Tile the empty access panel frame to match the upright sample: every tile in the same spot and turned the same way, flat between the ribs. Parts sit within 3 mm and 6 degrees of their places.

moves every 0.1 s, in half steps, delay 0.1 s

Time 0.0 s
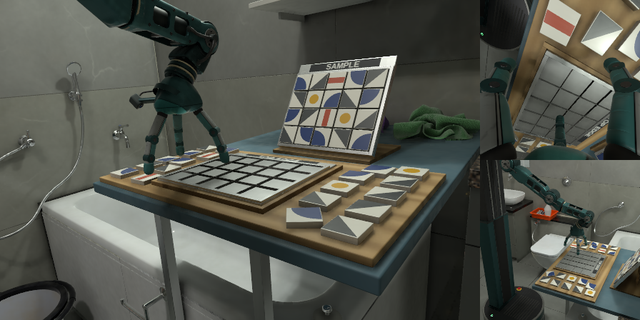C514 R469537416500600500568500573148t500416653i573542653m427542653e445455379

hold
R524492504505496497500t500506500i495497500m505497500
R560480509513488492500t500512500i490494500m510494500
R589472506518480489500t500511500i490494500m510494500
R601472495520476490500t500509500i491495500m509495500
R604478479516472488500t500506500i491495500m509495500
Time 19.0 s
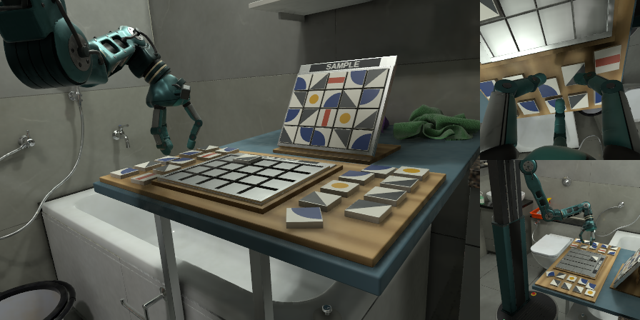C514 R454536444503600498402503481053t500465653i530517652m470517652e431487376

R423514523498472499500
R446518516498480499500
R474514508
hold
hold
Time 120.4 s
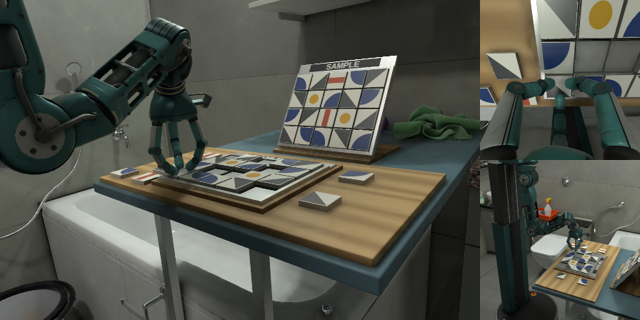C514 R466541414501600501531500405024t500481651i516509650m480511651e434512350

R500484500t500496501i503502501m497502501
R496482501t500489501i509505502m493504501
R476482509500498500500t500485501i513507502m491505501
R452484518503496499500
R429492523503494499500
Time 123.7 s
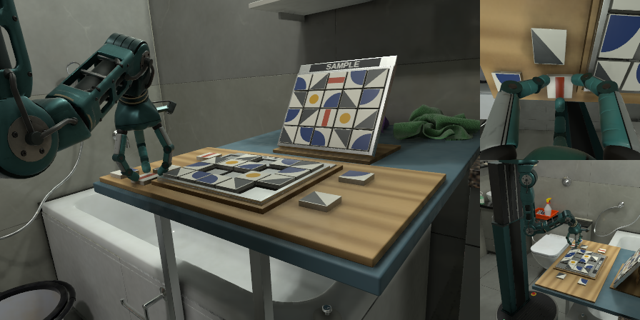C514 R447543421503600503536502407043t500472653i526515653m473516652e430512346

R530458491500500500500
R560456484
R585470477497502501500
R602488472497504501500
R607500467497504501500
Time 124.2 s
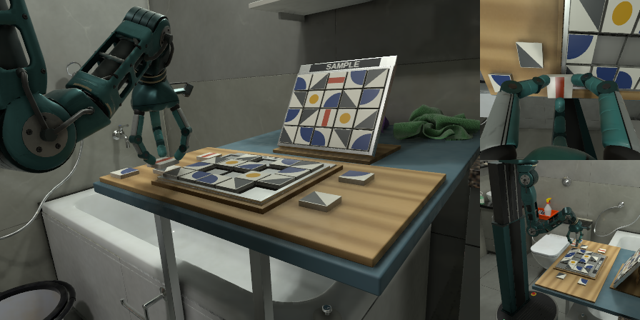C514 R463535417502600503535502406043t500472653i526515653m473516652e435512352

R607500467498504499500
R607500469498504499500
R602500470498504499500
R586502475
R562504482498502499500
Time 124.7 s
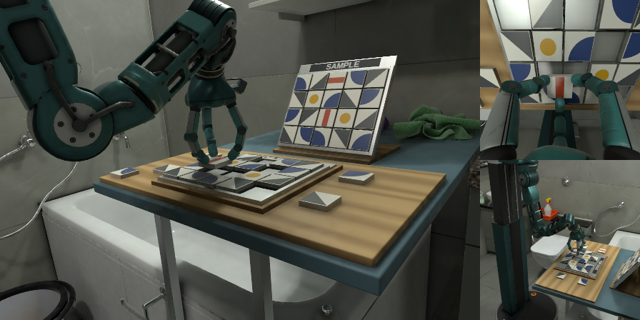C514 R490535408501600502532502405043t500472653i526515653m473516652e447510357

R532504492
hold
hold
R498498499
R500500500
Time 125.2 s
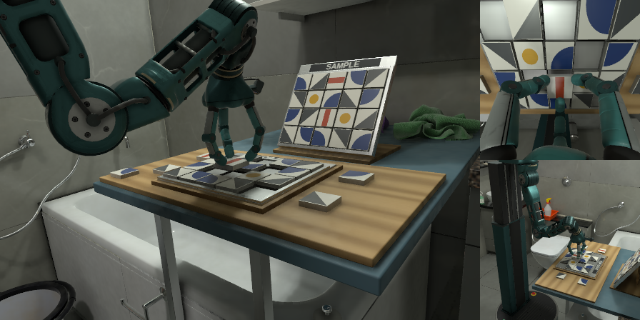C514 R494536407502600501531501405043t500472653i526515653m473516652e450509358

hold
R500502500e497492497
Re493482496
Re490476492
Re490472492
Re488468492
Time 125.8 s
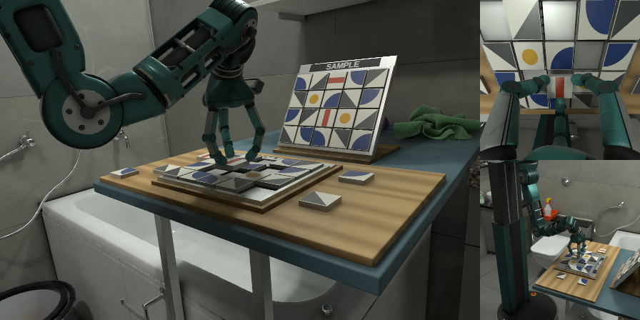C514 R494536407501600501531501405043t500472653i526515653m473516652e448504357

Re488464492
Re488462492
Re490460492
Re490462492
Re491462495
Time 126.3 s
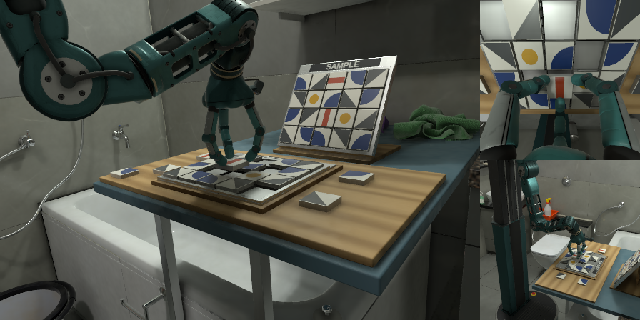C514 R494536407501600501531501405043t500472653i526515653m473516652e445494355

Re493466496
Re495468496
R500498500e497474497
Re497480497
hold
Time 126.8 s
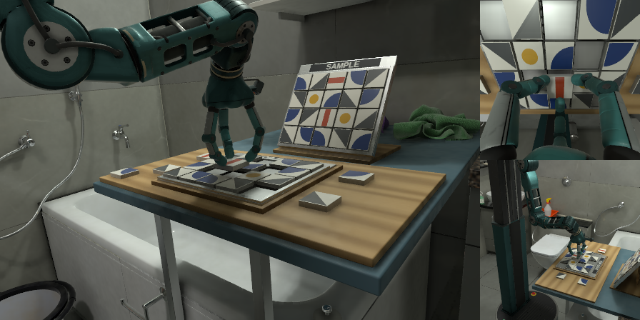C514 R494536407501600501531501405043t500472653i526515653m473516652e444487354

hold
hold
hold
R500506500
R501514498500498500500
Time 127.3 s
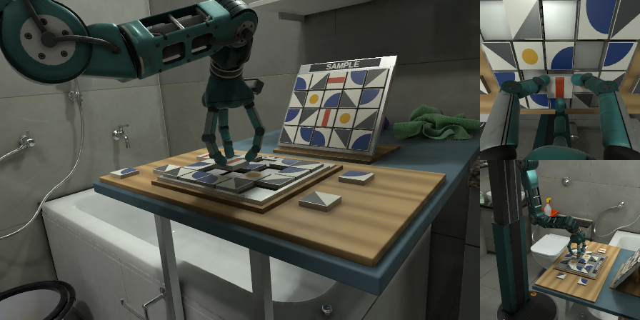C514 R494536407502600501531501405043t500472653i526515653m473516652e444486354

R501518498
R500516500
R500514500
R500510500
R500506500
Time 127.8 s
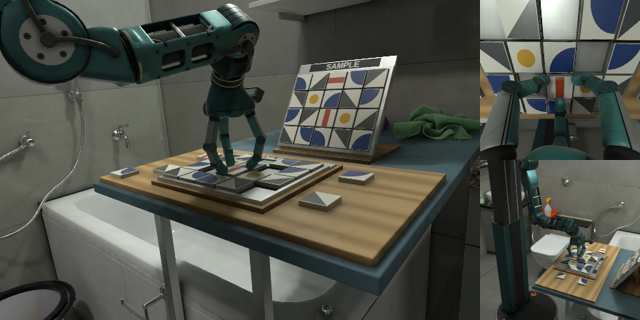C514 R494541407501600501532501405043t500472653i526515653m473516652e443486354

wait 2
Rt500506498i492495497m504497499
Rt500501499i497498498m502499499
Rt500495499i502501499m498501500
Rt500493500i504502500m497502501
Rt500493500i505503500
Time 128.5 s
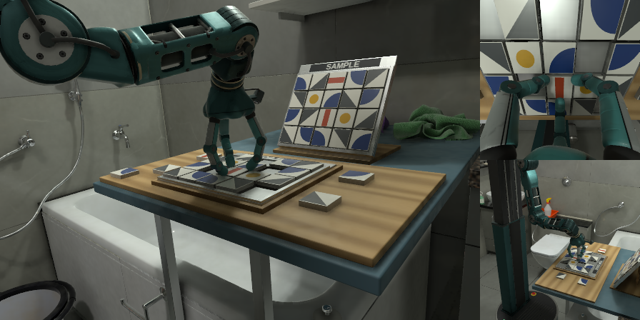C514 R494541407502600501532501405045t500470652i526515652m472516652e443486354

Rt500497500i505503500
Ri504502500
Ri501501500m497502500
R500498500
R500494500i499499500
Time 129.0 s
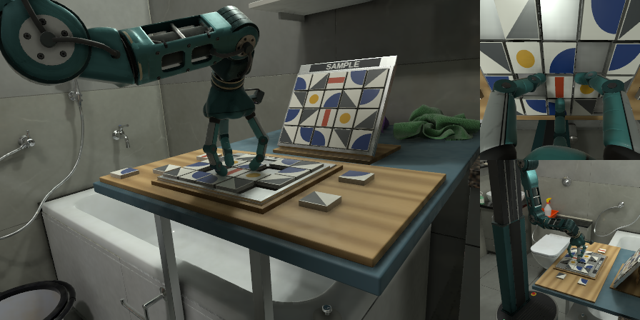C514 R494541407501600501532501405053t500465652i531518652m471517652e443486354

R488486505500494500500
R466476514500484500500
R444476524499474502500m501500500
R426486533499468502500
R417496536499464504500
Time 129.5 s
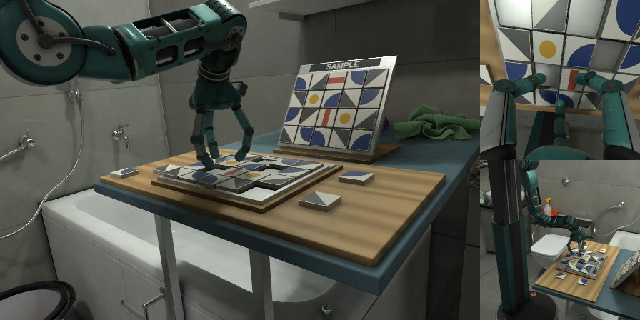C514 R484536412501600501548501412054t500465652i530517652m469518652e441487354

R412498537499460504500
R414498537501460504500
R415500535501462503500
R415500535499462502500
R412500537499460504500
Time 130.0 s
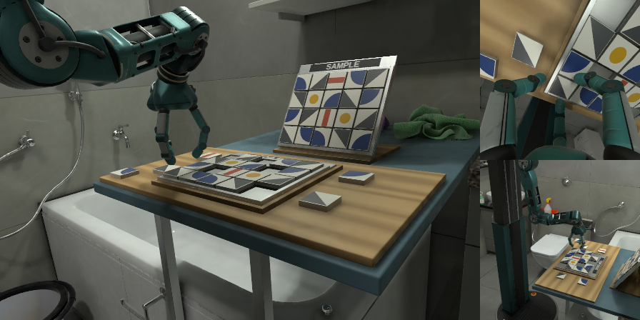C514 R460536421499600500576501434053t500465652i530517652m470518652e437487356

R414500537499460504500
R414500537499462504500
R414500537499462504500
R414500537499462502500
R422506534499464502500
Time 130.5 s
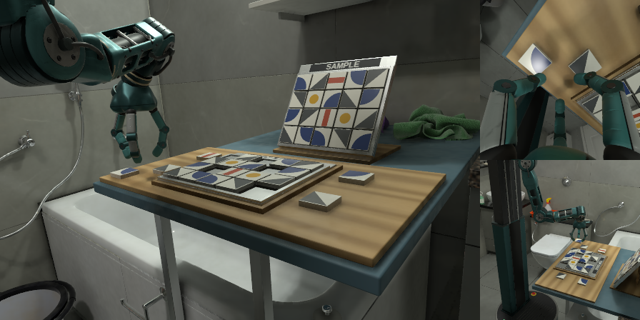C514 R437536431498600497594501466053t500465652i530517652m470518652e436486364

R437514526499472502500
R461514517501482504500
R483508507501492503500
hold
hold
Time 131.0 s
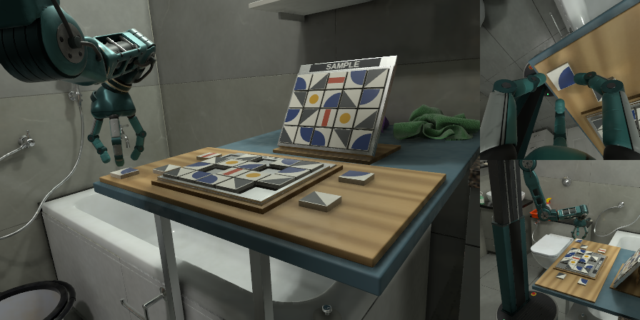C514 R428539435497600497598502480053t500465652i530517652m470518652e434485369

R502512501
R501526503500502500500
R499528502
R500522500t500502500i498499500m502499500
R501514498t500504500i496498500m504498500
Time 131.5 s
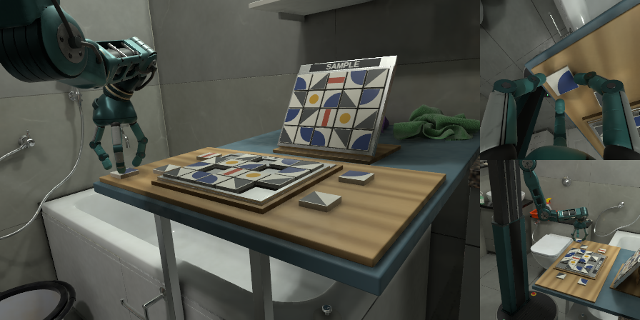C514 R428544436497600497598502479052t500465652i530517652m470517652e434485369

R501508498t500504500
R500502500t500504500i500500501m504498500
Rt500504500i501501500m504498500
Rt500505500
Rt500505500m501500500
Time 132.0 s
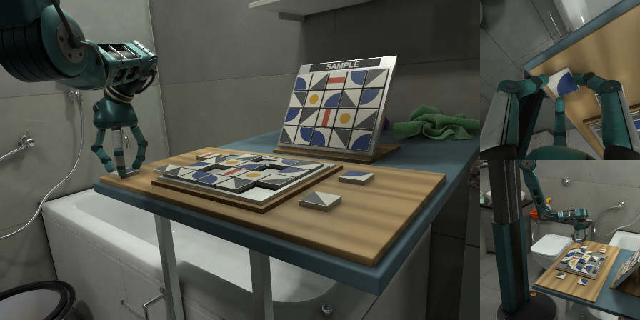C514 R428544435497600497598502479046t500472653i529517652m473516653e434485369

Rt500505500
Rt500503499i496498499m505497498
R500500500t500505498i492496498m509495497
hold
Rt500505498
R500500500
R500496500
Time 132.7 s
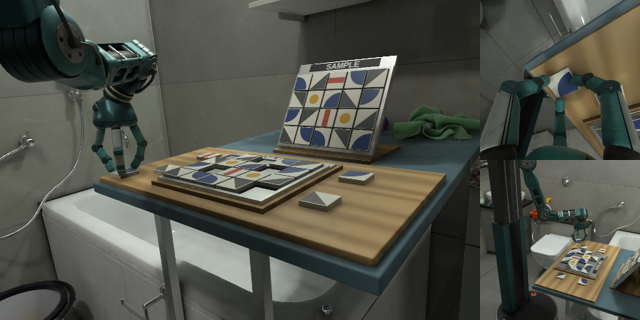C514 R428544435497600497598502479043t500472653i526515651m473516653e434485368

R502486501
R505472497500502500500
R519460487500512500500
R536458472500522500500
R550470462500530500500
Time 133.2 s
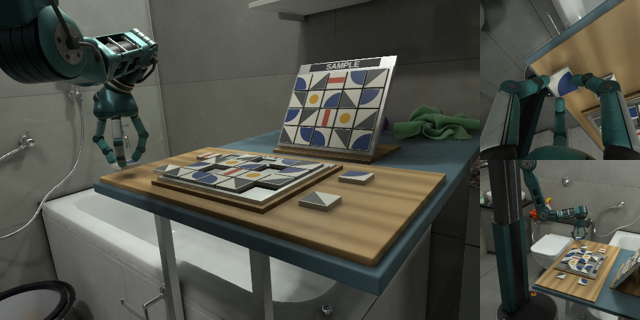C514 R432537433497600498596502471043t500472653i526515652m473516653e435486365

R558486456498534499500
R561496455498536499500
R563500455500536500500
R563502455501536498500
R561500455499538497500
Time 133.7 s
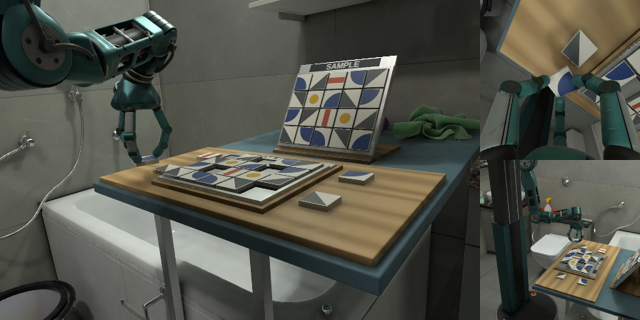C514 R448535421496600499581503442043t500472653i526515652m473516653e434487353

R561500455499538497500
R561500455501536498500
R561500455500536500500
R561500455498536499500
R563500455499536497500
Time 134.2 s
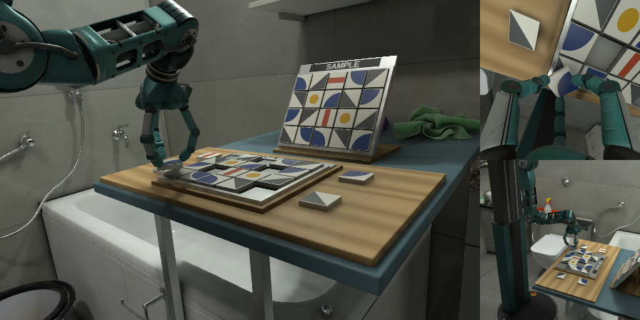C514 R464535409496600500557502418043t500472653i526515652m473516653e432488347

R561500455499536497500
R562500453499538497500
R561500455499536497500
R563500455499536497500
R563500455498536499500
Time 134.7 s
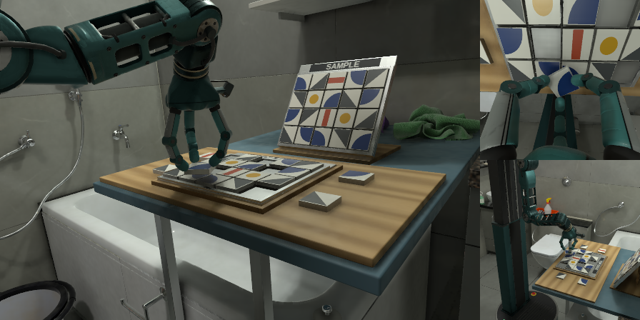C514 R481535396497600501526502404043t500472653i526515652m473516653e431488346

R563500455498538499500
R560500456499536497500
R561500455499536497500
R561502455499536497500
R553504460498532499500
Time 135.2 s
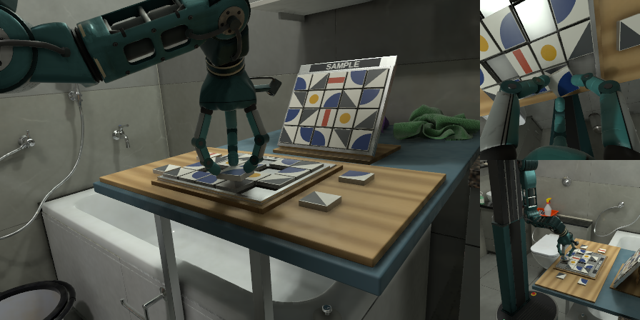C514 R497535384498600502492501400043t500472653i526515652m473516653e435488347

R544504468498526499500
R525502483500514500500
R508500494
R500500500499500497500
hold
